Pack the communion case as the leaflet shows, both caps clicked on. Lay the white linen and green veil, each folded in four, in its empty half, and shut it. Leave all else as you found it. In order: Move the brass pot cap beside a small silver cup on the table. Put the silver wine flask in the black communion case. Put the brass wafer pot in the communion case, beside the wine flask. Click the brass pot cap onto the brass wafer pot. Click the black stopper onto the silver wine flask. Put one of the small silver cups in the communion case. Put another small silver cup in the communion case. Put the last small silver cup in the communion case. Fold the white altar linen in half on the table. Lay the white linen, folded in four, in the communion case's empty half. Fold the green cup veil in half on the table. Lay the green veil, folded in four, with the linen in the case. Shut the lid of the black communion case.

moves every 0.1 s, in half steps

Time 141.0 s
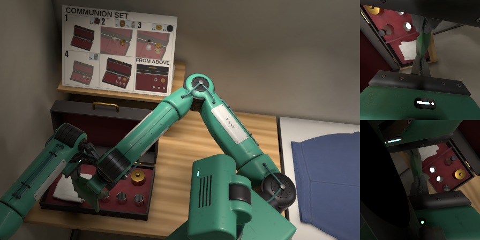C548 R446782424463590524554500584004e528726480 L429782432492599506445501416003e397736344

R504498499
hold
hold
hold
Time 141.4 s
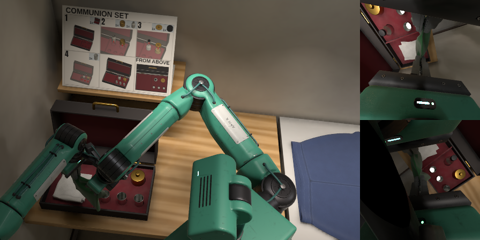C548 R446782424463590524554500584004e528726480 L429782432492599506445501416003e397736344

hold
hold
hold
hold
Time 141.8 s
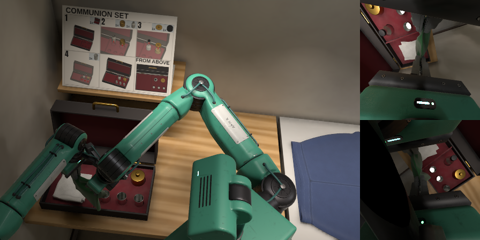C548 R446782424463590524554500584004e528726480 L429782432492599506445501416003e397736344

hold
hold
hold
hold
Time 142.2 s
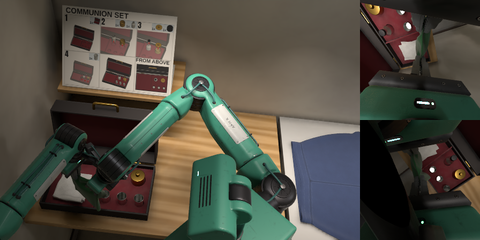C548 R446782424463590524554500584004e528726480 L429782432492599506445501416003e397736344

hold
hold
hold
R491500524504494499500 L489500521504494499500
